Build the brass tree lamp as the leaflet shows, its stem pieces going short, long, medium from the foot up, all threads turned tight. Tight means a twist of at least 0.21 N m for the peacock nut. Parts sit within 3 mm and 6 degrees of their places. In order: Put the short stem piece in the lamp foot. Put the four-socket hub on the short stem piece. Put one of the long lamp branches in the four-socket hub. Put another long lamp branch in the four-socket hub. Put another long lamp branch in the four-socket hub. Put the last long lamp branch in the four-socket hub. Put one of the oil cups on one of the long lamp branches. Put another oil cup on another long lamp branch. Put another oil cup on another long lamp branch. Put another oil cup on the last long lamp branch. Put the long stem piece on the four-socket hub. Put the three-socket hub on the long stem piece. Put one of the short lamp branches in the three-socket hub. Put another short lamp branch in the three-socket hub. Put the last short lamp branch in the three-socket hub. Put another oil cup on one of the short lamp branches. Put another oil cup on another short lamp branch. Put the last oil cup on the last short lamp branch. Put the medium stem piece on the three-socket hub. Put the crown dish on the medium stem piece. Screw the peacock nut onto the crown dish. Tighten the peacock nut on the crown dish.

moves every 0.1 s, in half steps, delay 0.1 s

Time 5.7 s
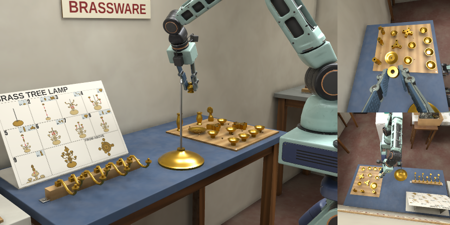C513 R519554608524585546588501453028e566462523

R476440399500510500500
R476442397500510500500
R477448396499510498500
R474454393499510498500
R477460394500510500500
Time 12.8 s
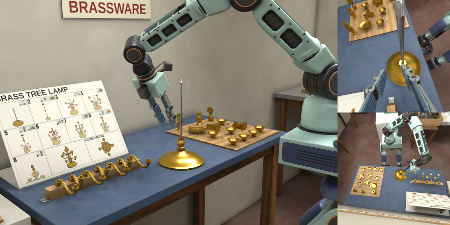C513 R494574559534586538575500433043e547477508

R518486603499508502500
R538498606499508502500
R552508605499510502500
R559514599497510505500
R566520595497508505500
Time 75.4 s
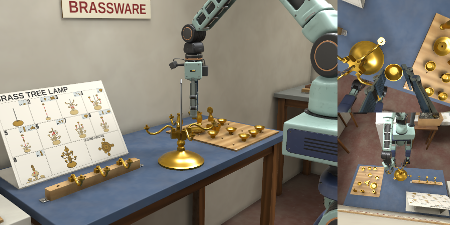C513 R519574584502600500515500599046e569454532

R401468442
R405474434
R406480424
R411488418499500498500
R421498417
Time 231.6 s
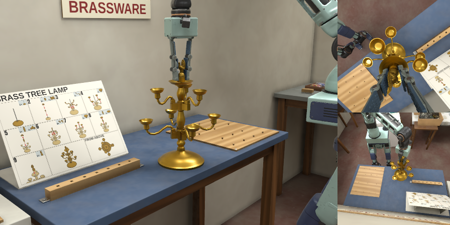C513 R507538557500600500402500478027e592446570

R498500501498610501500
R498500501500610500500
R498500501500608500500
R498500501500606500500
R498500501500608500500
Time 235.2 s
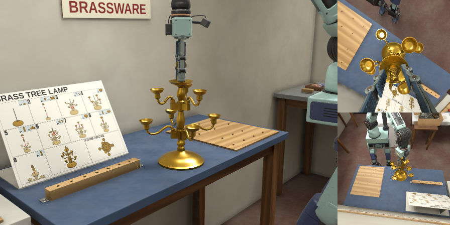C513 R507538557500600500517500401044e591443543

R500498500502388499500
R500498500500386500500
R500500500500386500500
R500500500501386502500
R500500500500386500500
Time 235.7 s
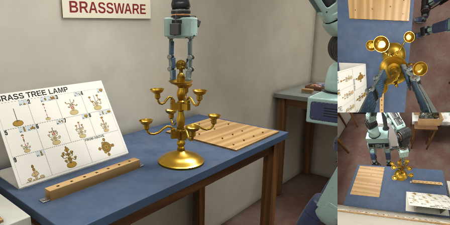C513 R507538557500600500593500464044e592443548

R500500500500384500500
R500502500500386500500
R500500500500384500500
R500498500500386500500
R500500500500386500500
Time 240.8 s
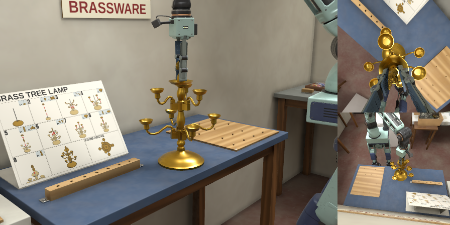C513 R508538557500600500485500599027e592443561

R496498501500608500500
R497498503500606500500
R497498503501606502500
R497498503501606502500
R497498503500610500500
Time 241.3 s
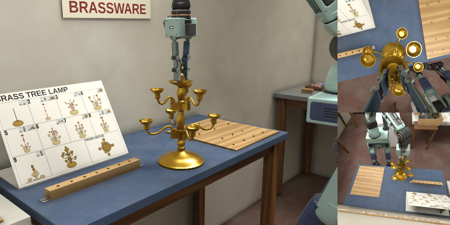C513 R507538557501600500574500567027e592443555

R497498503500608500500
R499498502500606500500
R499498502500606500500
R499498502500608500500
R499498502500608500500
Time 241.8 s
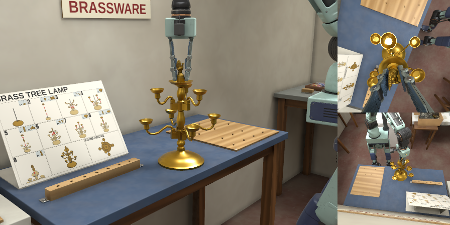C513 R507538557500600499596500474027e592443550

R499498504500608500500
R499498504499608498500
R499498502499608498500
R499498502499608498500
R499498502500584500500
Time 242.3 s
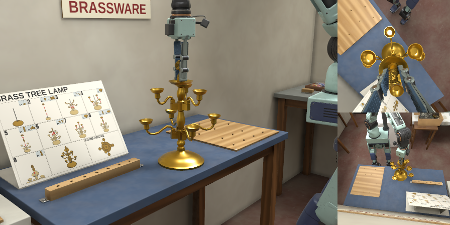C513 R507539557500600499530499404027e592443544

R499498502500540500500
hold
hold
R499498502500500500517
hold
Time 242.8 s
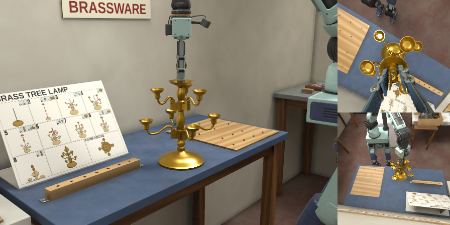C513 R507538557500600499502499400027e591444542

hold
R502502499
R502502499500492500500
R502500499502452499500
R500500500502412499500
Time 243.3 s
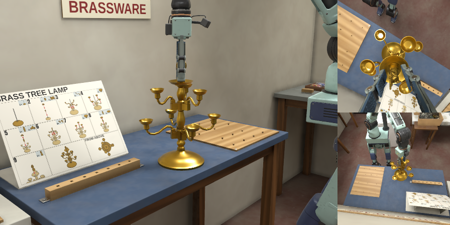C513 R507538557500600499508499400044e591444542

R500500500500392500500
R500500500500388500500
R500498500501386502500
R500498500501390502500
R500500500500390500500
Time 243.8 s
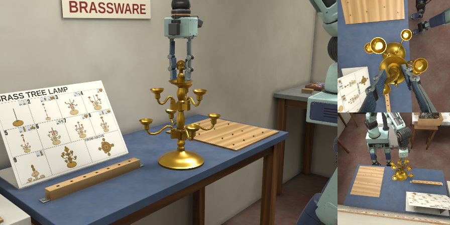C513 R507538557500600500588500453044e592443548

R500502500500388500500
R500500500500388500500
R500498500500386500500
R500500500501388502500
R500502500501388502500
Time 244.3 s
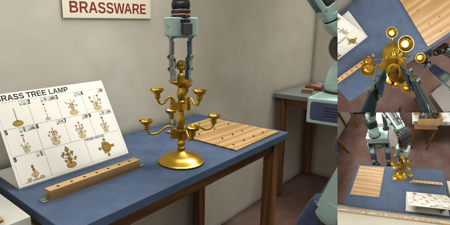C513 R507538557500600499579500561044e592443554

R500500500502388499500
R500500500502388499500
R500500500500388500500
R500500500500388500500
R500500500500388500500
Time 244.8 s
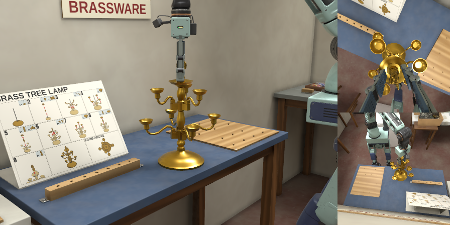C513 R507538557500600499486501599044e592443560

R500500500500390500500
R500500500500388500500
R500500500500390500500
R500500500501388502500
R500500500501390502500
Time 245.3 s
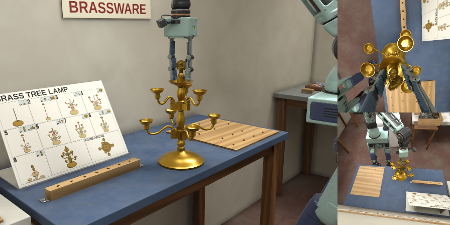C513 R507538557500600499408500538044e592444566

R500500500502388499500
R499500498502386499500
R500500500500388500500e497510532
R502500499500388500500
R500500500500388500500
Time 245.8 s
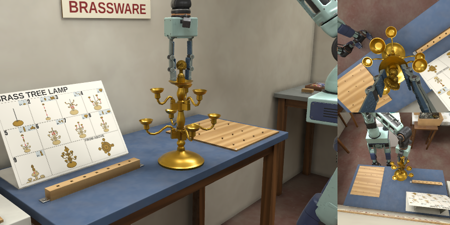C513 R507538557500600500414500448044e592446572

R499502498500394500500
R500500500500434500500
R500500500500478500500
R500500500
hold
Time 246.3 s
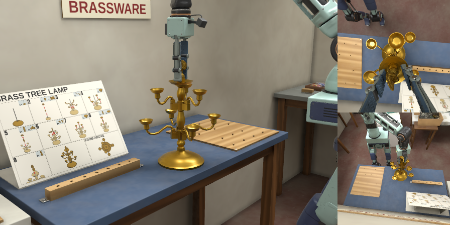C513 R507538557500600499460500408044e591449577

R500500500500500500477
hold
hold
hold
hold
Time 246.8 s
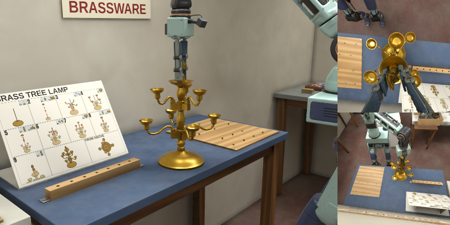C513 R507538557500600500460500408027e591449577

hold
R500500500500508500492
R500500500500546500500
R500500500500588500500
R500500500500608500500
R500500500500612500500
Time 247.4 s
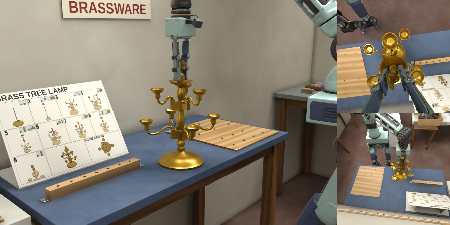C513 R507538557500600500425500434027e591447573

R500500500500612500500
R500500500500612500500
R498500501500612500500
R498500501500612500500
R498500501500612500500
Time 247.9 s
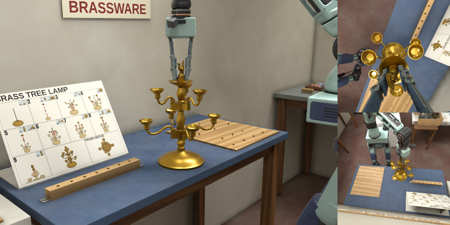C513 R507538557500600499402501522027e592445567

R498500501500610500500
R498500501500612500500
R498498501500612500500
R498498501500612500500
R498498501500612500500
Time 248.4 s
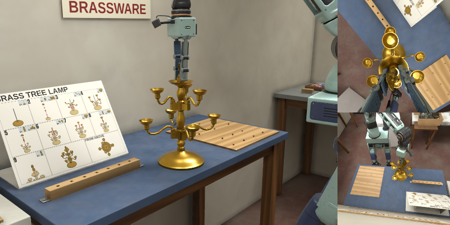C513 R507538557500600500470501595027e592443561

R498498501500612500500
R499498502500612500500
R499498502500612500500
R499498502501612502500
R499498502500612500500
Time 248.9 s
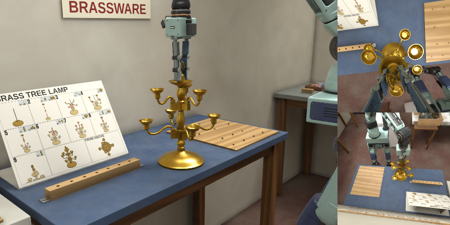C513 R507538557501600499567500575027e592443555

R499498502500614500500
R499498502500614500500
R499498502500612500500
R499498502500612500500
R499498502500612500500
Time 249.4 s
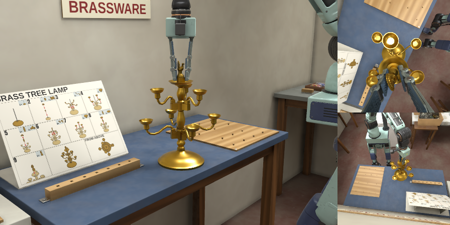C513 R507538557500600499596500471027e592443549

R499498502501614498500
R499498502499612498500
R499500502500612500500
R499500502500606500500
R499498502500564500500
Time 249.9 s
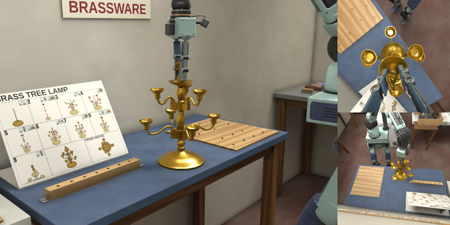C513 R507538557500600499532499405027e592443544

R499498502500522500500
hold
hold
R499498502502500499517
hold
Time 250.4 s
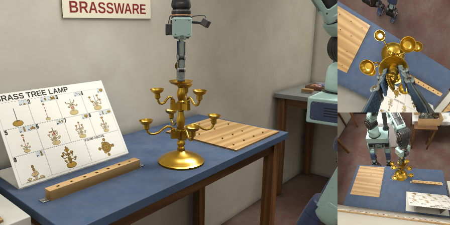C513 R507538557500600499504499400027e591443542

hold
R502502499
R502502499500492500500
R500502500500454500500
R500500500500414500500
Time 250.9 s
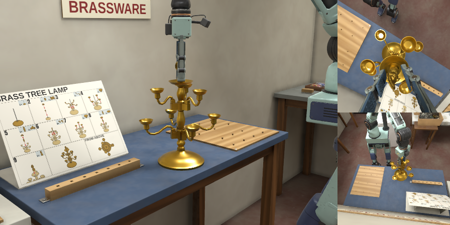C513 R507538557500600500509500400044e591443543

R500500500500394500500
R500498500500392500500
R500498500501392502500
R500500500501390502500
R502500499500390500500
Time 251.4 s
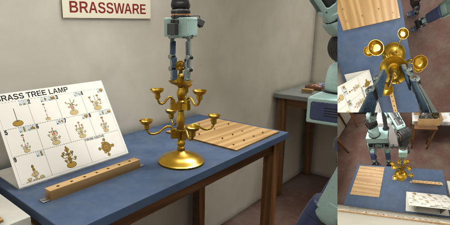C513 R507538557500600500582500443044e592443547

R500500500500392500500
R500500500500392500500
R500500500500392500500
R500500500500392500500
R500500500501392502500
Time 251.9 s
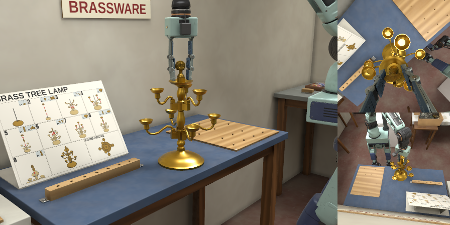C513 R507538557500600499591500540044e592443553

R500500500501390502500
R500500500502392499500
R500502500502394499500
R500500500500400500500
R500500500500436500500
